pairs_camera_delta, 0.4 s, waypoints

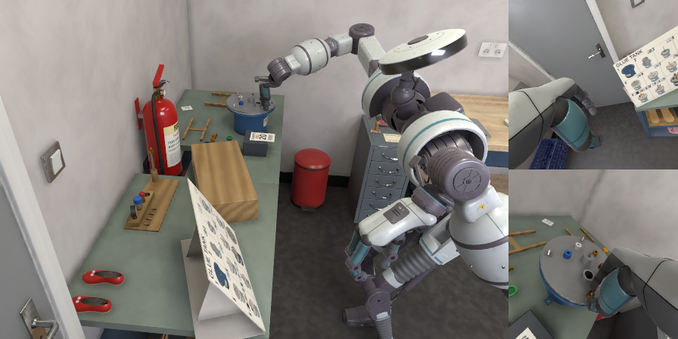R 51 -317 1954, -5 81 59, -21 -59 78, 8, tips 17 37 153, 24 77 154, 9 54 93. L 244 197 834, -3 83 56, 94 -16 29, 40, tips 21 -27 153, 30 -88 155, 6 -88 154. Base. Camera 1006, 3 -83 -56

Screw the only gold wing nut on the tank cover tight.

R: position x=+0 y=-4 z=-3 rotation rx=+0.4 ry=-18.5 rz=-12.6 grip=-8 thumb thumb_x=+24 thumb_y=+7 thumb_z=-2 index index_x=-3 index_y=+2 index_z=+0 middle middle_x=+0 middle_y=+0 middle_z=+0 | L: position x=+0 y=+0 z=+0 grip=+1 thumb thumb_x=+0 thumb_y=+0 thumb_z=+0 index index_x=+0 index_y=+0 index_z=+0 | base forward=+0 left=+0 turn_left=+0.0
